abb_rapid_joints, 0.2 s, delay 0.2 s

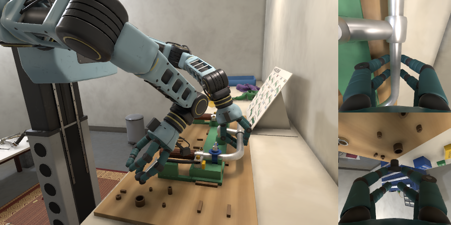R joints 86 20 -125 86 -76 102 -64, 338 -223 99, -52 -57 -63, 67 -73 11, 25, tips 18 -20 131, 19 21 131, -19 13 129, -19 -14 129. L joints 67 21 -90 76 -129 65 63, 580 64 67, 37 -1 -93, 93 -1 37, 15, tips 18 16 130, 19 -15 130, -19 -14 130, -19 16 130. Torso joints 748. Base. Camera 564 -635 364, -30 92 -26, 95 30 -6
T_ROB_R: MoveAbsJ [85.6,19.5,-124.7,86.2,-76.2,102.4,-64.5], vmax, fine, tool0;
T_ROB_R: g_MoveTo 25.1;
T_ROB_R: Set_thumb [18.3,-20.5,130.7];
T_ROB_R: Set_index [18.6,20.8,131.5];
T_ROB_R: Set_middle [-18.6,13.2,129.0];
T_ROB_R: Set_ring [-18.6,-14.2,129.3];
T_ROB_L: MoveAbsJ [66.6,20.9,-90.3,76.0,-129.5,65.0,63.5], vmax, fine, tool0;
T_ROB_L: g_MoveTo 14.6;
T_ROB_L: Set_thumb [18.4,16.1,129.5];
T_ROB_L: Set_index [18.6,-14.7,129.6];
T_ROB_L: Set_middle [-18.6,-14.3,129.9];
T_ROB_L: Set_ring [-18.6,16.2,129.9];
Set_torso [747.9];
Set_base [0.0,0.0,0.0];

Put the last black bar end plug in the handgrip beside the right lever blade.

T_ROB_R: MoveAbsJ [97.8,26.9,-119.0,121.9,-91.7,85.0,-17.6], vmax, fine, tool0;
T_ROB_R: g_MoveTo 10.7;
T_ROB_R: Set_thumb [18.3,-17.0,129.9];
T_ROB_R: Set_index [18.6,15.8,129.5];
T_ROB_R: Set_middle [-18.6,16.1,130.1];
T_ROB_R: Set_ring [-18.6,-17.0,130.1];
T_ROB_L: MoveAbsJ [66.6,20.7,-90.3,75.6,-129.5,64.8,63.3], vmax, fine, tool0;
T_ROB_L: g_MoveTo 0.0;
T_ROB_L: Set_thumb [18.4,-4.9,119.5];
T_ROB_L: Set_index [18.6,17.2,109.8];
T_ROB_L: Set_middle [-18.6,19.2,108.4];
T_ROB_L: Set_ring [-18.6,-18.6,107.3];
